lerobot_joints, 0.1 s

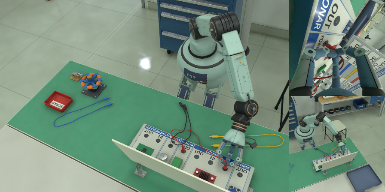R joints -40 41 93 -110 39 133, 593 357 87, 84 0 -54, 54 0 84, 0, tips 0 -9 131, 8 0 135, -8 0 135. Torso joints 214. Base. Camera 1199 421 1191, -54 -38 -75, -48 87 -9
{"j1.pos": -40.4, "j2.pos": 41.5, "j3.pos": 93.0, "j4.pos": -110.0, "j5.pos": 39.3, "j6.pos": 133.3, "grip.pos": 0, "thumb_x.pos": 0.0, "thumb_y.pos": -8.9, "thumb_z.pos": 130.5, "index_x.pos": 8.1, "index_y.pos": -0.1, "index_z.pos": 135.0, "middle_x.pos": -7.7, "middle_y.pos": 0.3, "middle_z.pos": 134.8, "t1.pos": 213.5, "forward.pos": 0.0, "left.pos": 0.0, "turn_left.pos": 0.0}

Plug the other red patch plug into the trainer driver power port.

{"j1.pos": -40.4, "j2.pos": 41.9, "j3.pos": 92.8, "j4.pos": -110.3, "j5.pos": 39.5, "j6.pos": 133.8, "grip.pos": 15, "thumb_x.pos": 0.0, "thumb_y.pos": 6.1, "thumb_z.pos": 118.1, "index_x.pos": -21.8, "index_y.pos": -12.1, "index_z.pos": 103.7, "middle_x.pos": 21.3, "middle_y.pos": -12.4, "middle_z.pos": 104.4, "t1.pos": 213.5, "forward.pos": 0.0, "left.pos": 0.0, "turn_left.pos": 0.0}
